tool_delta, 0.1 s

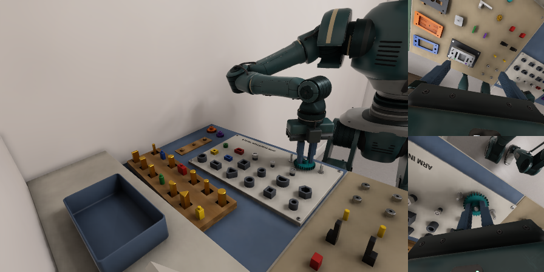R 270 381 571, 1 100 1, 100 -1 -6, 19. L 416 149 246, 0 100 0, -83 0 56, 110. Base. Camera 420, -4 44 90, 100 8 0

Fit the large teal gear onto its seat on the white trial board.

R500500502500500500515 B500500500
